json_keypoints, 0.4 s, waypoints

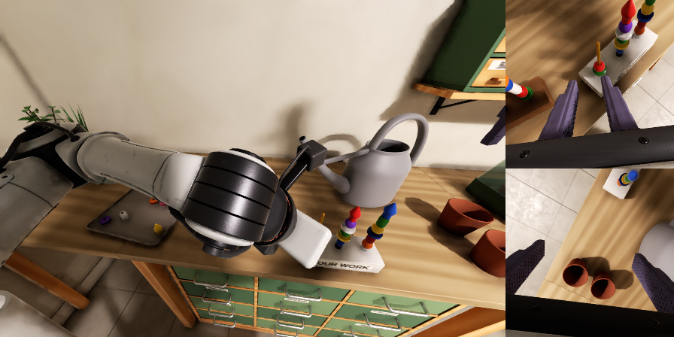R 392 -387 327, 0 0 -100, 94 34 0, 128. L 378 -63 147, 48 -38 -79, -62 -79 0, 34. Base. Head 6 35. Camera 157 9 446, 81 9 -57, 10 -99 0
{"right": {"points": [392.1, -386.7, 447.5, 322.5, -411.8, 327.5, 461.8, -361.8, 327.5]}, "left": {"points": [319.7, -17.5, 241.2, 360.8, -84.5, 146.6, 394.2, -42.2, 146.5]}, "base": [0.0, 0.0, 0.000], "head": [0.104, 0.611]}

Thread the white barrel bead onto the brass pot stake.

{"right": {"points": [392.2, -386.7, 447.3, 322.5, -411.9, 327.4, 461.8, -361.8, 327.3]}, "left": {"points": [331.1, 83.1, 321.2, 384.4, 31.8, 223.7, 404.7, 75.3, 223.7]}, "base": [-0.1, 0.0, 0.000]}
